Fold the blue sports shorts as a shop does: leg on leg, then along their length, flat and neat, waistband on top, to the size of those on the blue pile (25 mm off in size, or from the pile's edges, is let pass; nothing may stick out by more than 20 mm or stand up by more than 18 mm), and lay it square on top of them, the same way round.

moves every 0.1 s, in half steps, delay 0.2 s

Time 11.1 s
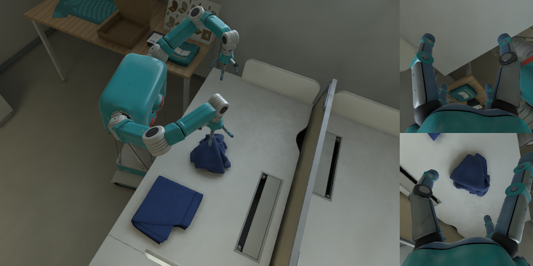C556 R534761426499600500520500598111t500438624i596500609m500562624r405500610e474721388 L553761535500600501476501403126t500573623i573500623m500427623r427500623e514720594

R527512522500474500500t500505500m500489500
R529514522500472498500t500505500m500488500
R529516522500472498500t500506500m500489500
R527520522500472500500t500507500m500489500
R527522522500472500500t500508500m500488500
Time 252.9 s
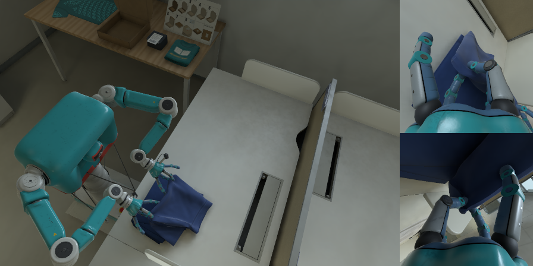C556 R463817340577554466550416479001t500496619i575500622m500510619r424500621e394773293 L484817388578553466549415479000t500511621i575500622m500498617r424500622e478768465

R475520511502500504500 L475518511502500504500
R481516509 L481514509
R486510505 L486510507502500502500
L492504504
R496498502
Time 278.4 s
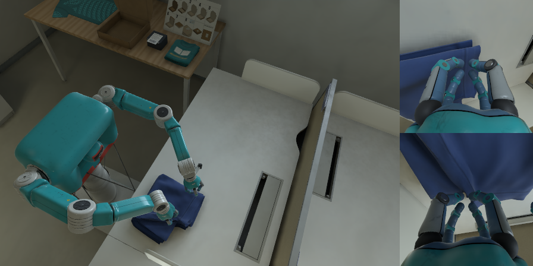C556 R487820341522598497596479519016t500485623i515500623m500515623r485500623e411742319 L516823376524596483594482529016t500515623i515500623m500485623r485500623e473764450

R520496497498500494500 L473496515504500506500
R528496496498500492500 L465494518506500508500
R534496494499500490500 L459494520506500508500
R537496492499500490500 L455494519506500508500
R539494492499500490500 L453494519508500508500
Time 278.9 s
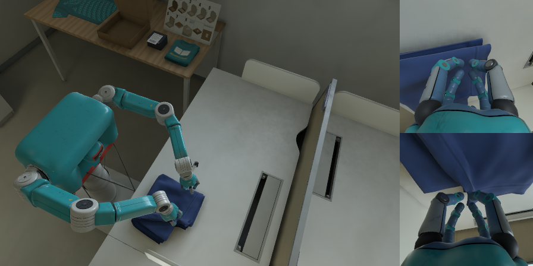C556 R493820340527596496595475519016t500485623i515500623m500515623r485500623e413744321 L509822379519597486595485528016t500515623i515500623m500485623r485500623e474763454

R539494492497500490500 L455494521508500508500
R535496492497500490500 L457496520506500508500
R530496494499500490500 L461496518506500508500
R524494495498500492500 L469496512506500506500
R516496497498500494500 L477494509504500504500
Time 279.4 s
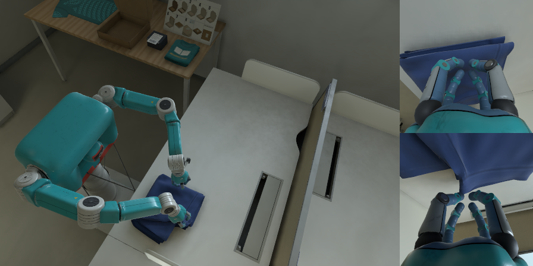C556 R504819337536593494592466520016t500485623i515500623m500515623r485500623e416751326 L496821385511599493596491527016t500515623i515500623m500485623r485500623e476761459

R508498498 L488496505
L496496504
hold
hold
R498504500 L498504500
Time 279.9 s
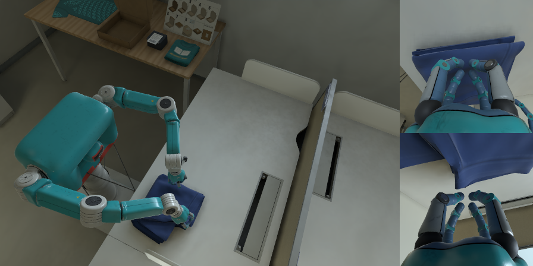C556 R507819337538592493591463520016t500485623i515500623m500515623r485500623e417752327 L494821386509599494596493527016t500515623i515500623m500485623r485500623e476760460

R498514500 L498512498
R498520500 L500514498500500502500
R498520500 L500514500
R498520500502502500500 L498514500
R498520500 L496514500
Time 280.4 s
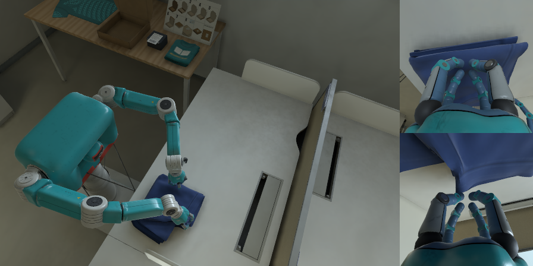C556 R507824337539592493591463520016t500485623i515500623m500515623r485500623e418755327 L494824386508599494596494527016t500515623i515500623m500485623r485500623e476762460

R498518500 L498512498
R498516500 L498512500
R498510500 L498506500
L498500500
hold
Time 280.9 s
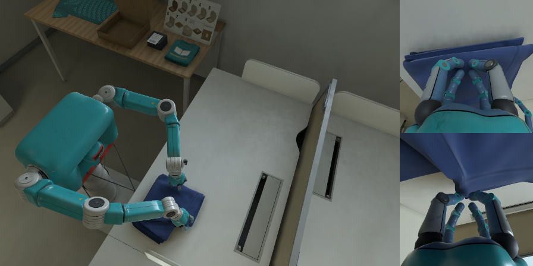C556 R507829336538592494591463519016t500485623i515500623m500515623r485500623e418758327 L493828386508600494596494527016t500515623i515500623m500485623r485500623e476764459

R498496502
hold
R498500502 L498502502
R498506500 L498506502
R498510500 L500508502
R500508500 L500508500
R498508502 L498508500
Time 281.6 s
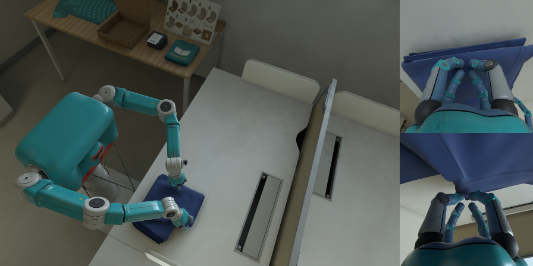C556 R507830336538592494591463519016t500485623i515500623m500515623r485500623e418759327 L493829386508599494596494527016t500515623i515500623m500485623r485500623e476765459

R498508502 L498506502
R498508500 L498506502
R498510500 L500508500
R498510500 L500510500
R500510500t500499500 L498510500
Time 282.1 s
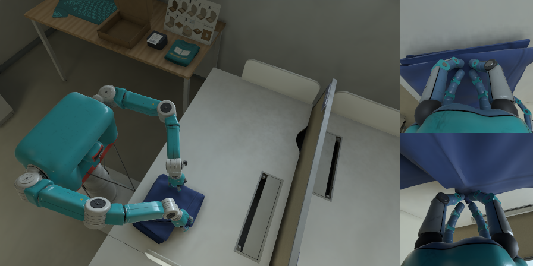C556 R507833337538592494591463519016t500486623i515500623m500515623r485500623e418761328 L493832386508599494596494527016t500515623i515500623m500486623r485500623e476767459

R500514500500498500500 L500510502
R498496500500500500500 L500494500
hold
hold
hold
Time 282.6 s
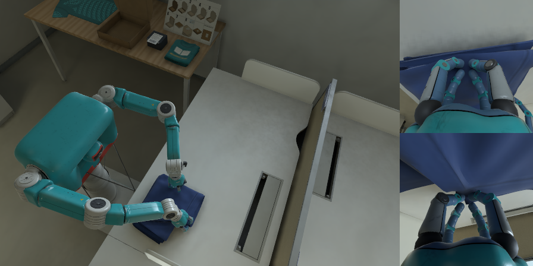C556 R506834336539592494591463519014t500487622i514500623m500515623r485500623e418761327 L493833386508599494596494527015t500515623i515500623m500486622r485500623e476767459

hold
hold
R500500500 L500500500
R502502500500498500500 L500504500
R502504500 L500506500
L500506500
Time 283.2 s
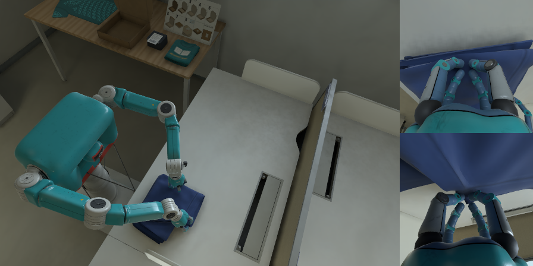C556 R507834336539592494591463519015t500486622i514500623m500515623r485500623e418761328 L493833386508599494596494527016t500515623i515500623m500486623r485500623e476767459

R502506500 L500506500
L500508500500500498500
hold
R502508500 L502508502
hold
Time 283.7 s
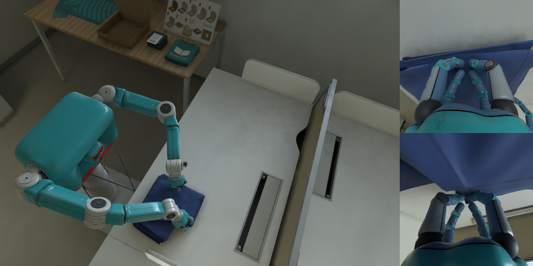C556 R507834336539592494591463520015t500486622i514500623m500515623r485500623e419762328 L493834385509599493596493527015t500515623i515500623m500487622r486500622e476768459

R502508500 L502508500
L502510500
R502510500
hold
hold
L502510500
hold
hold
L502512502
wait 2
R502496498 L502498502
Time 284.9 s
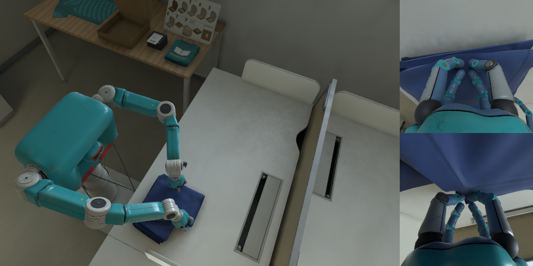C556 R507834336539592494591463520015t500487622i514500623m500515623r485500623e419762328 L493834385509599493596493527014t500515623i515500623m500487621r486500622e476768459

R502480498 L502482502
R502460500498502500500 L502466502502500500500
R496444500 L500452502502500500500
R484442499500504500500 L496450508502502500500
R472448498504506502500 L495458514502506500500
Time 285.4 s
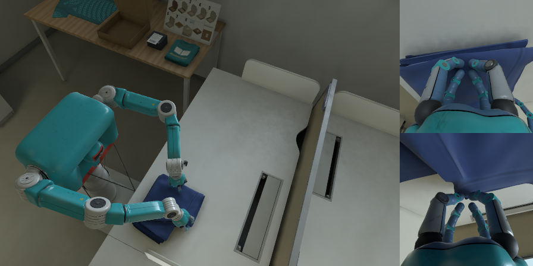C556 R507827336538592493591464519016t500485623i515500623m500515623r485500623e418757327 L494828386509599495596493527016t500515623i515500623m500485623r485500623e476764459

R456456498504508504500 L493468524500508500500
R464474498 L493480520
R484490499
hold
hold
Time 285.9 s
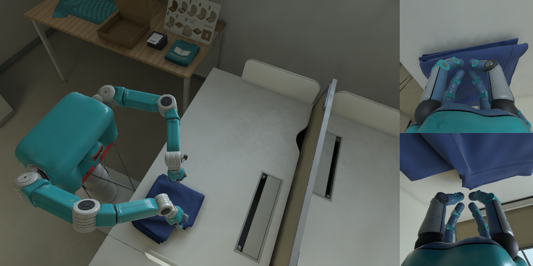C556 R500818336537593493592465514016t500485623i515500623m500515623r485500623e414747321 L493822390509599494597493523016t500515623i515500623m500485623r485500623e477761464

hold
R486494501500502500500 L496494506
R474494503 L493494512500502500500
R462490504502504502500 L491492518500504500500
R450488507502506504500 L491490524500504500500
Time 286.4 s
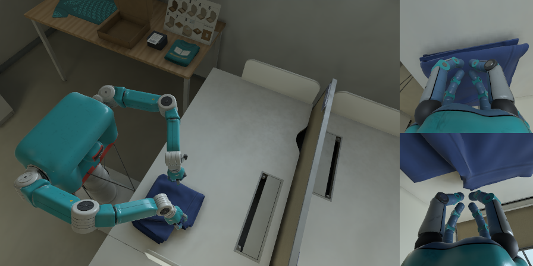C556 R497818335536593493593465513016t500485623i515500623m500515623r485500623e412745319 L492821391508600494597493523016t500515623i515500623m500485623r485500623e477760465

R442488507502508504500 L488488527500504500500
R436488506504508504500 L486488529500506498500
R434486506504508504500 L486488529500506498500
R433486508504508504500 L486488529500506500500
R433486508504508506500e469462486 L486488529502506500500
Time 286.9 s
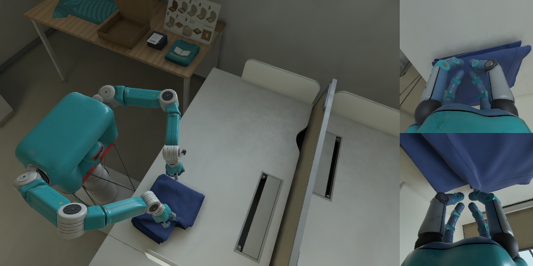C556 R483816337533594493594468507016t500485623i515500623m500515623r485500623e406737314 L490819397509599494598492518016t500515623i515500623m500485623r485500623e478759471

R433488508502508506500 L486488529502506500500
R433488508502508504500 L486488529500504500500
R434488506504508504500 L488488531500504500500
R440486507504508504500 L488488527500506500500
R446488507502508504500 L487490523
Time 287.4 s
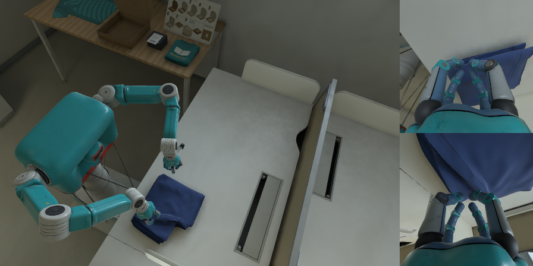C556 R463813339528596493596472498016t500485623i515500623m500515623r485500623e395726308 L486816406509599494599492513016t500515623i515500623m500485623r485500623e478756481

R458492506502506504500 L491492520500504500500
R470494502 L493492514
R484496501
L498496502
hold
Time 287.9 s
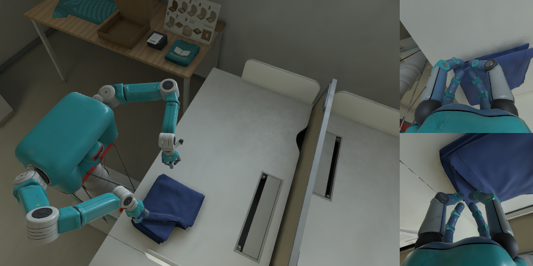C556 R453811340526596494596474493016t500485623i515500623m500515623r485500623e390722306 L484815410509599494599492510016t500515623i515500623m500485623r485500623e478755486

hold
Rt500490500i494500500m500509500r501500500
Rt500481501
Rt500470504m500520505
Rt500468501m500520504r501500500
Rt500475500m500520503
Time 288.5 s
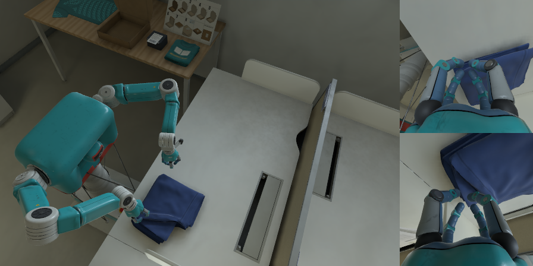C556 R453811340525596493596474493045t500466625i510500624m500525625r486500623e390722306 L484815410509599494599492510016t500515623i515500623m500485623r485500623e478755486

Rt500482498i499500500m500521500
Rt500488499m500521499
Rt500490499m500521497
Rt500492499m500519496
Rt500492498m500515496
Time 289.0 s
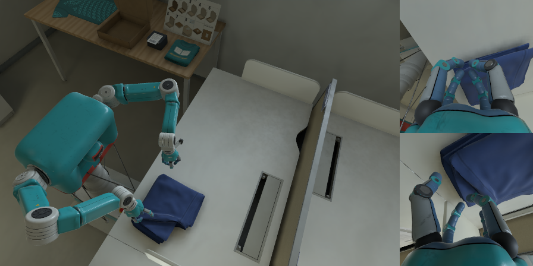C556 R453811340525597493596474493108t500435624i509500623m500557627r487500623e390722306 L484815410509599494599492510016t500515623i515500623m500485623r485500623e478755486

Rt500495499
Rm500504499
R500496502 L498498500
R514498503500502502500 L490498493502498500500
R532498506502502506500 L481498485502494502500
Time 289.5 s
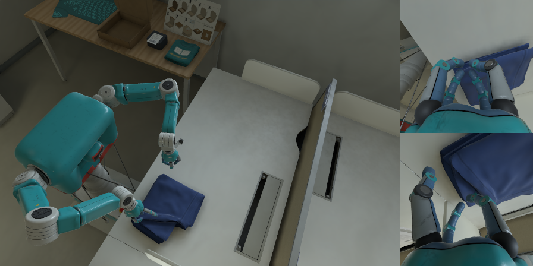C556 R453811340525597493596474493126t500427623i509500623m500571623r487500623e390722306 L484815410509599494599492510016t500515623i515500623m500485623r485500623e478755486

R550500509503502510500 L473500474502490504500
R562504509503502510500e548528531 L470502470502488504500
R568508510503502512500 L468506468502486504500
R568512510503504514500 L466508468502484504500
R558518509503504514500 L470512472504484504500
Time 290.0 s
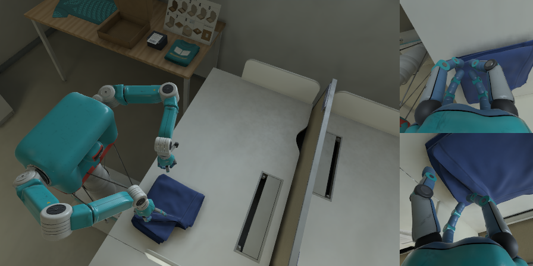C556 R467813342516599495598484491126t500427623i508500623m500571623r487500623e401730313 L477816403506600496598495519016t500515623i515500623m500485623r485500623e478756477

R548522507503504512500 L475514477504484506500
R536522506505504512500 L481518483502484506500
R524526505505502512500 L487522489502486504500
R512530503502502508500 L492524496502490504500
R502530500500502506500 L496526500502494502500
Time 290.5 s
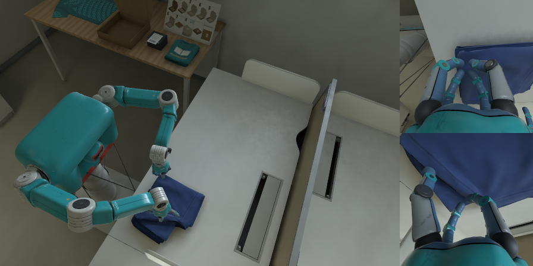C556 R479820344502600499599498487126t500427623i508500623m500571623r487500623e413744322 L471821397501600500594499534016t500515623i515500623m500485623r485500623e478759469

R500528500 L498524500500496500500
R500522500 L500520500
R498512500 L500512502
hold
hold
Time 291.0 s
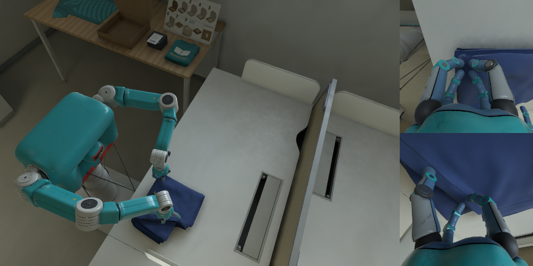C556 R480827344499600499599501486126t500427623i508500623m500571623r487500623e415749323 L471828397500600500593500537016t500515623i515500623m500485623r485500623e478763468

hold
R498500502 L498500500
R498504502 L498504500
R498508500 L498506500
R500508500 L500506500
R500508502 L500506500
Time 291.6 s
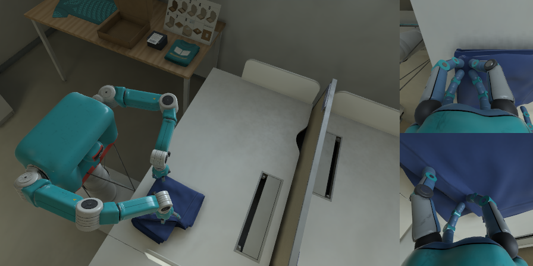C556 R480828344499600499599500486126t500427623i508500623m500571623r487500623e415750323 L471829397500600500593500537016t500515623i515500623m500485623r485500623e478763468

R498508502502500498500 L498506502
R498508500 L498508502
R500508498 L498508500
R500510500 L498508500
R498510502 L498508500
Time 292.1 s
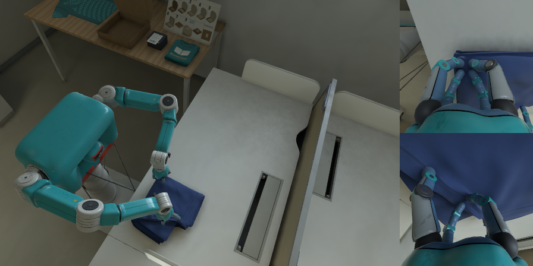C556 R480831344500600500599500486126t500427623i508500623m500571623r487500623e415751323 L471831397500600500593500537016t500515623i515500623m500485623r485500623e478764468

R498508500 L498508500
R498508500 L500508500
R498510500 L500508500
R500514500 L498510500
R500498500 L500498500
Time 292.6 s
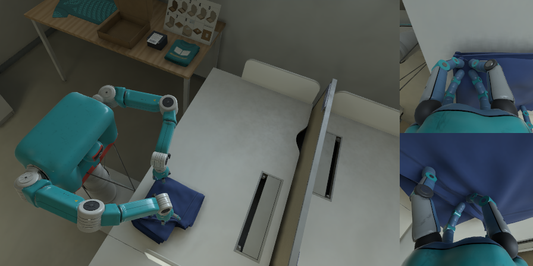C556 R480833344500600500599500486126t500427623i508500623m500571623r487500623e416753323 L471834397500600500593500537016t500515623i514500623m500486623r486500622e478766468

L500496502
R498500500
hold
hold
hold
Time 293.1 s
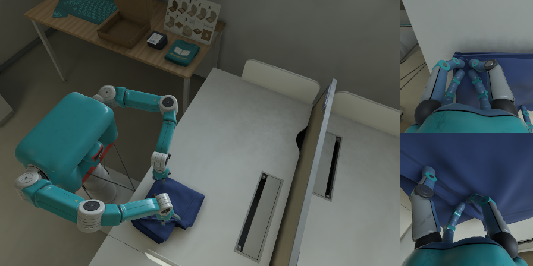C556 R480833344500600500599500486126t500427623i508500623m500571623r487500623e416753323 L471833397500600500593500537016t500515623i514500622m500486623r486500622e478766468

hold
R498504502 L498504502
R498510500 L498508502
R498510500 L498510502
R498512500 L500512502
R498514500 L500512502
L500512502
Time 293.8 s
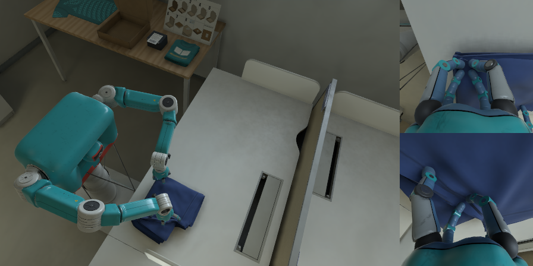C556 R480834344500600500599500486126t500427623i508500623m500571623r487500623e416754323 L471834397500600499593500537016t500515623i513500622m500486623r486500622e478766468

R498514500 L500514502
R498516500
L500514504
hold
R498516500 L500516504
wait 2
R498518500
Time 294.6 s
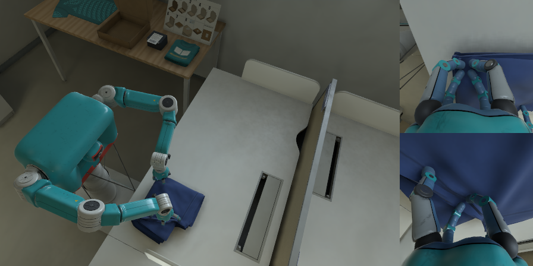C556 R480834344500600500599500486126t500427623i508500623m500571623r487500622e416754323 L471835397501600499593500537016t500515623i512500622m500486622r488500621e478767468

L500516504
hold
R498516500
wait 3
R498518500
hold
R498516500
hold
hold
R498502500 L500502504
R498488500 L500486504504500502500
R498472500 L500468504
R498456500500498500500 L500454504502502500500
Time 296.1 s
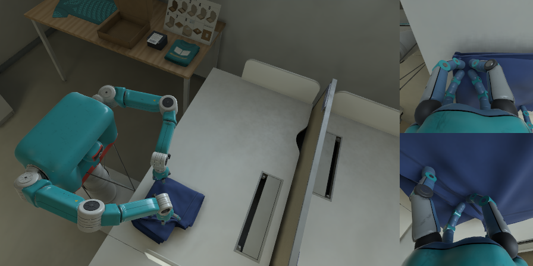C556 R480833344500600500599500486126t500427623i508500623m500571623r487500623e416753323 L471833397500600500593500537016t500515623i513500622m500486623r487500622e478766468

R496462502 L508458500498502496500
R494476502 L522472495494502492500
R492484500 L539480486495504490500
R494490500 L531488488496502494500
hold
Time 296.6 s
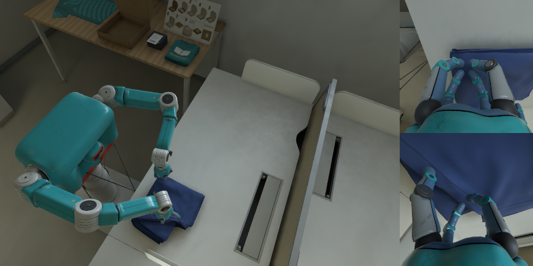C556 R479825344500600500599500487126t500427623i508500623m500571623r487500623e414749321 L477825396505600498594496535017t500515623i515500623m500485623r485500623e478761469

hold
R498496502 L500498500
R496496500 L508496494498500498500
R496496500 L519496489498502496500
R494496502 L531498484496502494500
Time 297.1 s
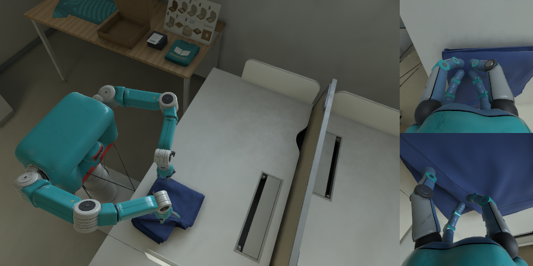C556 R479825344500600500599500487126t500427623i508500623m500571623r487500623e414748321 L479824395506600497594496535017t500515623i515500623m500485623r485500623e478761468

R492496502 L543500478494502492500
R490494501 L552498475493502490500
R488494501 L554498471493502488500
R488494501 L556498471493502488500
R488496501 L556498471493504488500
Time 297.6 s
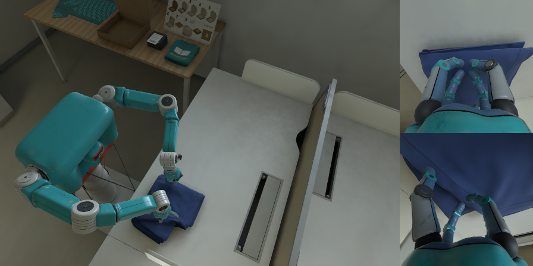C556 R477824344500600500599500487126t500427623i508500623m500571623r487500623e413746320 L492825388514599492594490533017t500515623i515500623m500485623r485500623e477762464

R490496503500498500500 L558498471493504488500
R490494503 L558498469493504488500
R490494501 L558498471493502488500
R488494501 L556498471493502490500
R488494503 L556498469491502487500
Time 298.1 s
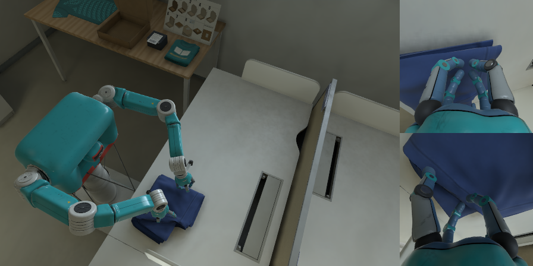C556 R474823345500600500599500488126t500427623i508500623m500571623r487500623e412745318 L507825380523596485593483531017t500515623i515500623m500485623r485500623e476764459

R490494501 L556496471491504487500
R490494501 L552496475493504490500
R490494501 L545498477495502490500
R492496502 L535498480494500492500
R494496502 L525496485496500494500
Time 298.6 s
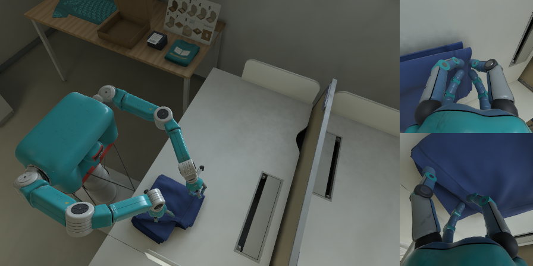C556 R472823345500600500599500488126t500427623i508500623m500571623r487500623e410743317 L522825373531592478592476530017t500515623i515500623m500485623r485500623e473767449

L512496493
hold
hold
hold
hold
R498502500 L498500504
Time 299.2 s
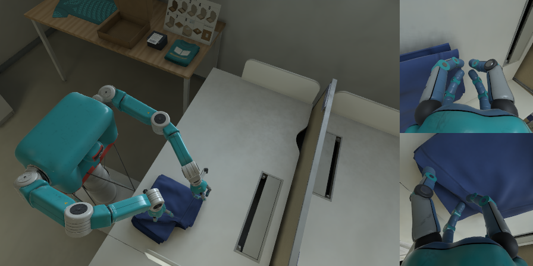C556 R471822345500600500599500488126t500427623i508500623m500571623r487500623e410743316 L527825370535591476591473530017t500515623i515500623m500485623r485500623e470769443

R498508500500498500500 L498504506
R498510500 L496506506
R500508500 L496506504
R500508500498500498500 L496506504498502498500
R500508500 L496506504
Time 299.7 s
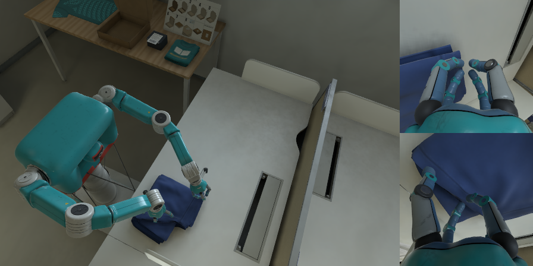C556 R471825345500600500599500489126t500427623i508500623m500571623r487500623e410744316 L527827371535591476591473530017t500515623i515500623m500485623r485500623e471769445

R498508502 L498506502500500500500
R498508500 L498504500
R498508500 L496506502
R498508502 L498506502
R498508502 L500506502
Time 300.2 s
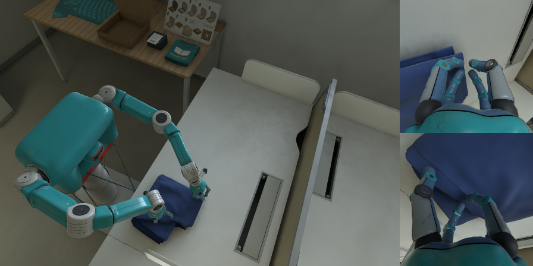C556 R471828345500600500599500489126t500427623i508500623m500571623r487500623e411745316 L526829371535590476591473530017t500515623i515500623m500485623r485500623e471771446

R498508500 L498508500
R500508500 L498508502
R500508502 L498508502
R498508502 L498508500
R498508500 L498508500
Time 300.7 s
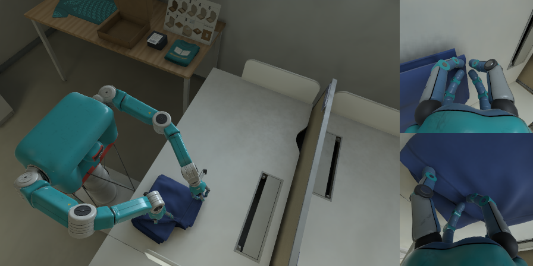C556 R471831345500600500599500489126t500427623i508500623m500571623r487500623e411747317 L526832371535591476591473530017t500515623i515500623m500485623r485500623e471772446

R498508500 L498508500
R498508500 L498508500
R498510500 L498510500
R500510500 L500512502
R500498500 L500498500
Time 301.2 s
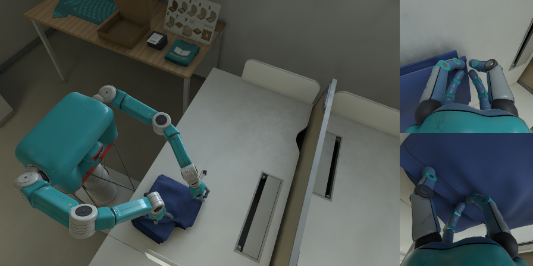C556 R471833345501600500599499489126t500427623i508500623m500571623r487500623e412749317 L526835371535590476591473530016t500515623i512500622m500485623r485500623e470774445

L500496502
hold
hold
L500498502
hold
hold
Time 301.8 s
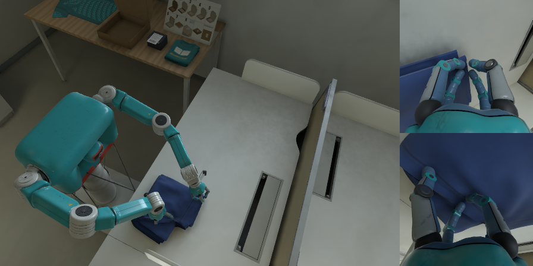C556 R471833345501600500599499489126t500427623i508500623m500571623r487500623e412749317 L526834371535590476591473530016t500515623i512500622m500486623r485500623e470774445

R498502502 L502502502
R498508502 L504506500
R498510500 L502506500
R498510500 L502508500
R500512500 L504510500
R498512500 L502510500
R498514500 L502512498
